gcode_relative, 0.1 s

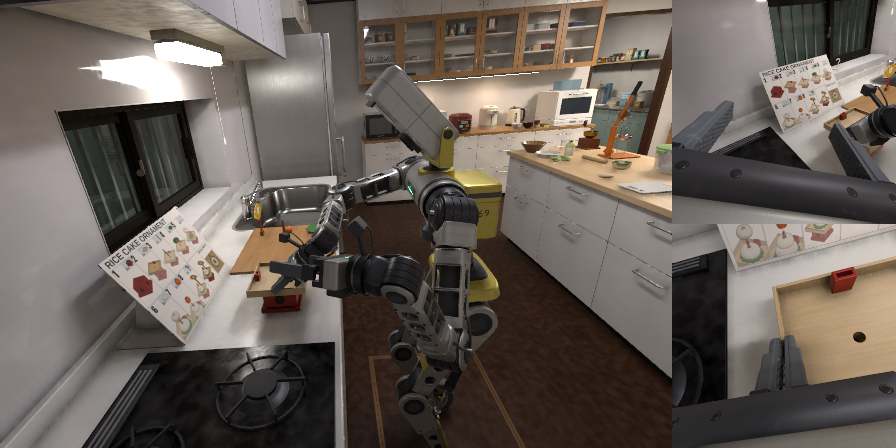R 521 166 104, 73 3 -68, 4 -100 0, 4. L 399 413 316, 88 -46 -7, -45 -81 -37, 110. Base. Camera 285 965 622, 6 -92 -38, -100 -3 -7

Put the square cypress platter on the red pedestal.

T1 G91 G1 X0.0 Y0.0 Z0.0 A0.0 B0.0 C0.0 S0.4
